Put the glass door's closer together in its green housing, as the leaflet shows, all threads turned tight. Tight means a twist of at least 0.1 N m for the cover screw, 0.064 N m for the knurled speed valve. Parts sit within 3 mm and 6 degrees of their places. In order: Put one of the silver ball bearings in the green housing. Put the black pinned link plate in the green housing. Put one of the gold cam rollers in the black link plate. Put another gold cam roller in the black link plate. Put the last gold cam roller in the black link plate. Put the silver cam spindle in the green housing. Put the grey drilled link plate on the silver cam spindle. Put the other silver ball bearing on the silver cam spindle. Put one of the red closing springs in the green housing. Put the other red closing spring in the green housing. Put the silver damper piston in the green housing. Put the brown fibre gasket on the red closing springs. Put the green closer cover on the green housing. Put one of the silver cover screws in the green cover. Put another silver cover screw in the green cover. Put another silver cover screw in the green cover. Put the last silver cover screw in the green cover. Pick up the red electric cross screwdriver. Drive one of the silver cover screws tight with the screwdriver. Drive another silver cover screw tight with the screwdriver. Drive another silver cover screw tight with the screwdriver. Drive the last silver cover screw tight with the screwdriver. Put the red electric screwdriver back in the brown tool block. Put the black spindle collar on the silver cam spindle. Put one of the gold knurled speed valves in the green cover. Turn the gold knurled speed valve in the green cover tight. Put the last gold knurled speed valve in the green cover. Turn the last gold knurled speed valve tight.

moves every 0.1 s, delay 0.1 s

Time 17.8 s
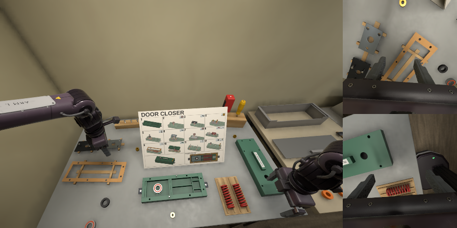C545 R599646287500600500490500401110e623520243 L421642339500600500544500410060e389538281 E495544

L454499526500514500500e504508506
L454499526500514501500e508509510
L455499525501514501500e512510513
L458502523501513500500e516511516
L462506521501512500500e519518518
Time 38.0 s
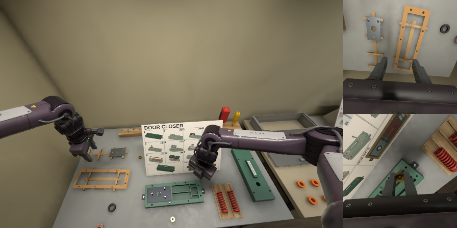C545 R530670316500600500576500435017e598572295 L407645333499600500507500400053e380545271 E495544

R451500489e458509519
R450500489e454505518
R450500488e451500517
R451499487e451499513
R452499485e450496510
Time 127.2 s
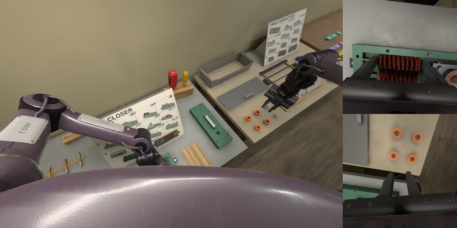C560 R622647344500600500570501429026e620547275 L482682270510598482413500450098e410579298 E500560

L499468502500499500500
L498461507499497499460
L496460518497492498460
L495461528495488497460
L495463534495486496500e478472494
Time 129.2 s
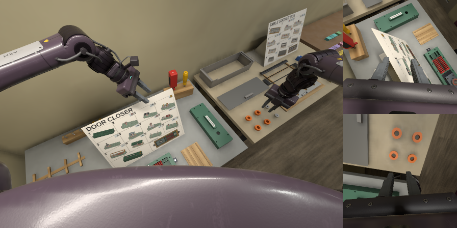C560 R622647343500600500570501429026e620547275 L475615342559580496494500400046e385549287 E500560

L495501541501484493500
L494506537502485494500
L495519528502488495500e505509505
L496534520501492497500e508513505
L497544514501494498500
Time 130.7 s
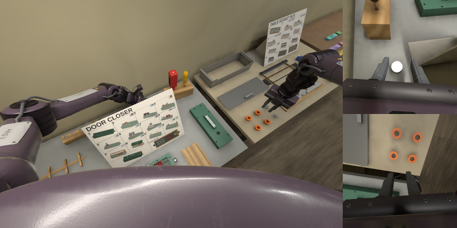C560 R622647343500600500570501429026e620547274 L472675368568571519527500404046e404580293 E500560

hold
L499499499
hold
L499500499
L496503500
L493507501
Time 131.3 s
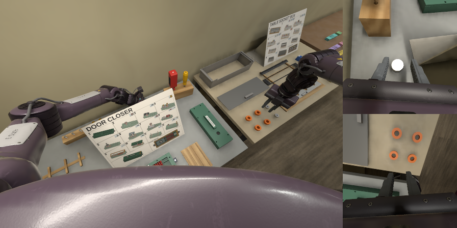C560 R622647343500600501570501429026e620547275 L472677368568571520527500404046e407582294 E500560

L494512500
L497516499
L499515498
L499511498
L499505498
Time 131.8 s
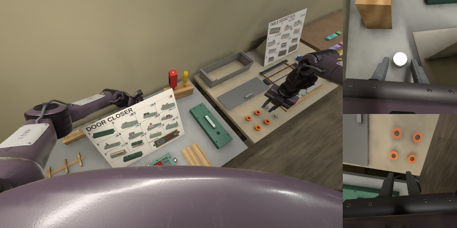C560 R622647343500600500570501429026e620547275 L470685369568571519527500404046e412585295 E500560

L499501498
hold
L499499498500500500460
L499499498500500500460
L499499499500500500460
hold
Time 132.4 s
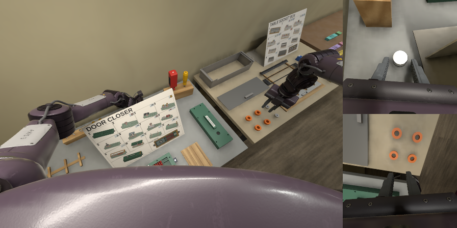C560 R622647343500600500570501429026e620547275 L470686369568571519527500404046e414586295 E500560

hold
L500499498500500500468
hold
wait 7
L498499497
hold
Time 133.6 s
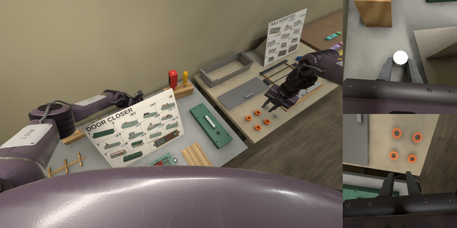C560 R622647343500600500570501429026e620547275 L470686369568571519527500404030e414586295 E500560

L499499498
hold
hold
L499485498
L499470497500501500500e479481501
L498457493500504502500
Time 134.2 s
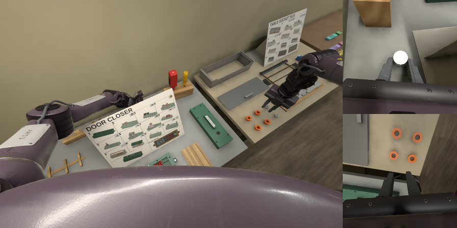C560 R622647343500600500570501429026e620547275 L470684368568571519527500404030e411585294 E500560

L498451488499507503500
L497448485498510505500
L497449483498512506500
L498449484499512506500
L498448484499512505500
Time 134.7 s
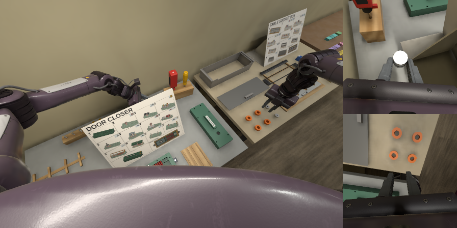C560 R622647343500600500570501429026e620547275 L469658363564576509514500401030e397568294 E500560

L498448484499512506500
L498448483499512506500e498467505
L498448483500512506500
L498450484500513506500
L499455483500514507500
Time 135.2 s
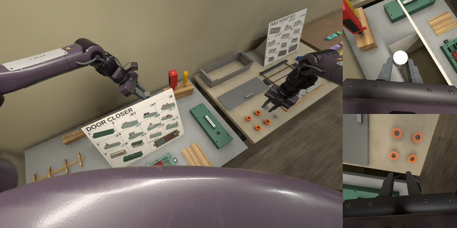C560 R622647343500600500570501429026e620547275 L468630354555583496492501400030e392550294 E500560

L500463482501514507500
L499475482502515508500
L499486481502516508500
L500493480502517508500e514481509
L500497480503517508500e513478507
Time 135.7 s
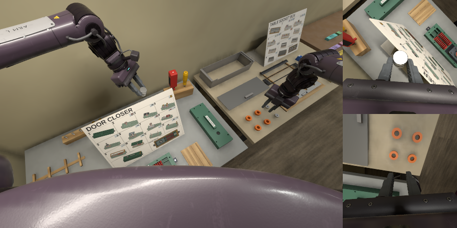C560 R622647343500600500570501429026e620547275 L468613345540591486465501406030e394539296 E500560

L501500481504516508500e512482506
L501502482505516508500e513483506
L501503482505516507500e513482505
L501505482505516506500e512488505
L501508483506516506500e511493505
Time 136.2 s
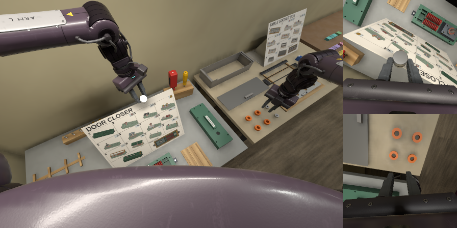C560 R622648343500600500570501429026e620547275 L469614335520597484438500422030e400528298 E500560

L502510484506516506500
L503511484507516506500
L504513483507516505500
L504514484507516504500
L504515484508516504500
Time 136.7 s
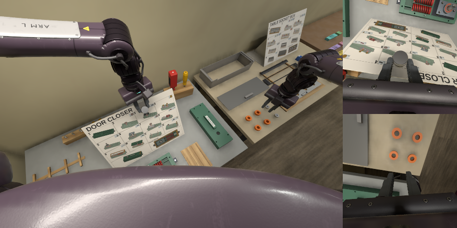C560 R622648343500600500570501429026e620547275 L471620327505600492417500445030e404525300 E500560

L505515484508516504500
L506515484508516503500
L506515485508516503500
L506516485509516502500
L506515485509516501500
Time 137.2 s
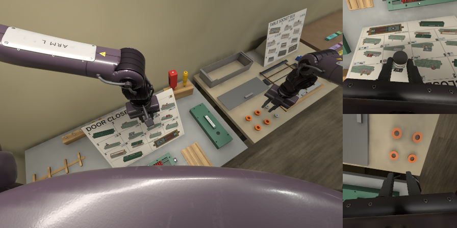C560 R622647343500600500570501429026e620547275 L474629319498600507404500473030e410527304 E500560

L506514485509516501500
L507515485509516501500
L508515485509516500500
L508514485508516499500
L508514485508516499500
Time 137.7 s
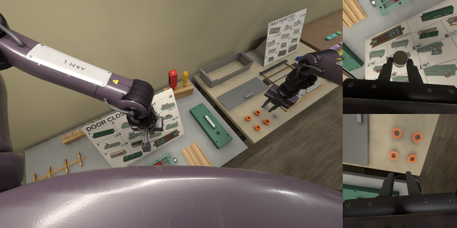C560 R622647343500600500570501429026e620547275 L478638311501597524400500504030e417531308 E500560

L508515485509516498500
L508515484509516498500
L508514484508516497500e498519502
L510514484508517496500e485527497
L510514484508516496500e477531493
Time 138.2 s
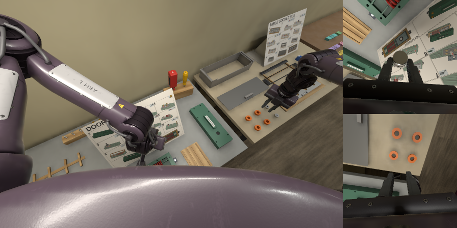C560 R622648344500600500570501429026e619547275 L483647303514592537406500535030e420539310 E500560

L508514483508516496500e477523491
L506512486506514496500e486508493
L506509488505511496500e495503497
L507507490504510495500e486511492
L508507489504510495500e467531479
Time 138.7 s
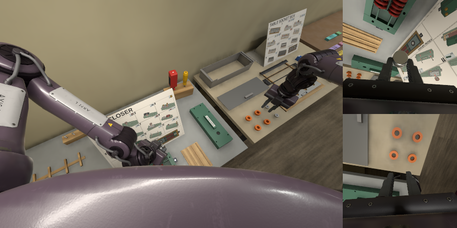C560 R622647344500600500570501429026e620547275 L488654296531585543419499559030e413550308 E500560

L505507490504510495500e463539471
L503508490505510495500e473533474
L505509489505511495500e482527478
L508511486506514494500e487525480
L508515484506515493500e489523480
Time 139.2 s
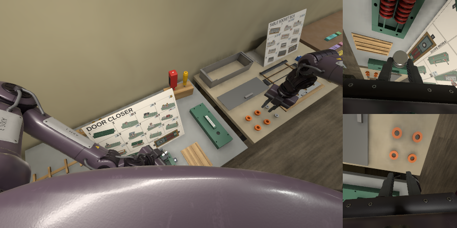C560 R622647344500600501570501429026e620547275 L492659290545579541432500573030e398567296 E500560

L507520484505514492500e490522480
L505523487504511494500e492521480
L502526492502506497500e495521480
L500522497e497516485
L499511498500501499500e498507493
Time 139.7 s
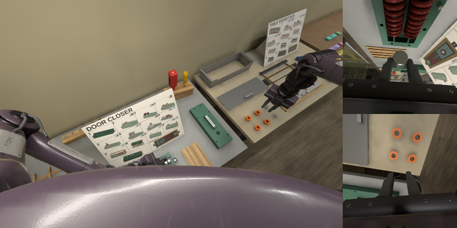C560 R622648344500600501570501429026e620547276 L495671283561571536449500586030e394580285 E500560

hold
hold
hold
L498507499e499504495
L498513499e498509490
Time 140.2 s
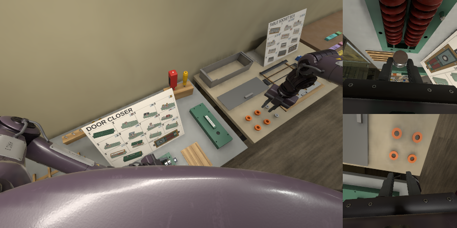C560 R622648344500600500570501429026e620547275 L495674283561571535450500587030e393582283 E500560

L498511499e498508491
L499507499e498505493
L499504499e498503494
L499504499e498503495
L499507499e499504495
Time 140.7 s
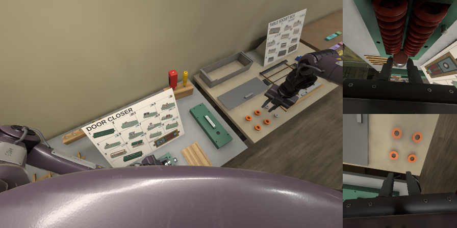C560 R622647344500600501570501429026e620547276 L495679283562571535450500587030e392586278 E500560

L499507499e500504495
L499504499e500502497
L499501499
hold
hold
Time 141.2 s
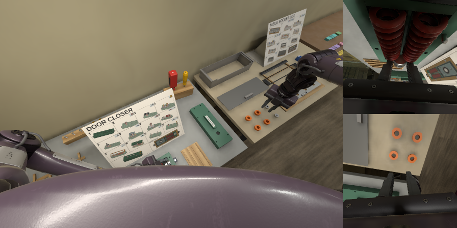C560 R622648344500600500570501429026e620547276 L495682283561571535450500587030e392588276 E500560

L499499499500501500510
L499499499500501500507
L499500499500500500500
hold
hold
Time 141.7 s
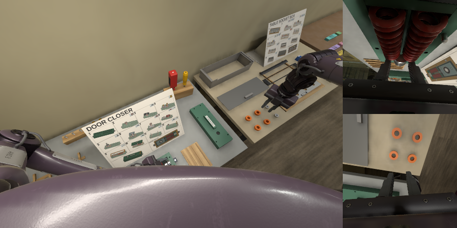C560 R622648344500600500570501429026e620547276 L495682283562571535451500587037e392588276 E500560

hold
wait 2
L499487499e491496492
L498474499e484490488
L492470497
L484471495500500500540
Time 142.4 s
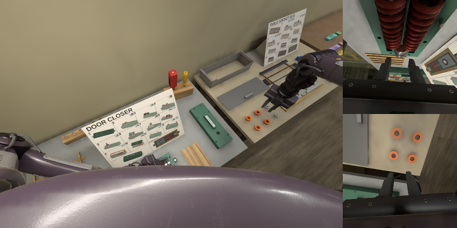C560 R622648344500600500570501429026e620547276 L494674283561571535451500587037e388586273 E500560

L471478491500500500540e472474474
L458485486500500499540
L451489484501500499540
L450490485501500500540e476461459
L450490484500500500540
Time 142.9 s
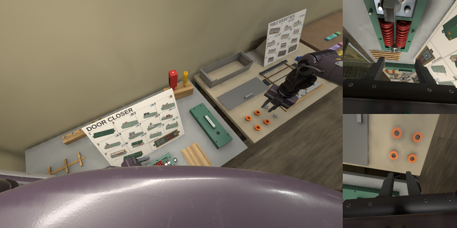C560 R622648344500600500570501429026e620547276 L474664278561571535451500587072e374570258 E500560

L450491483500500500533
L450494485
L450498484
L449502484499500501500
L449505484498501503500
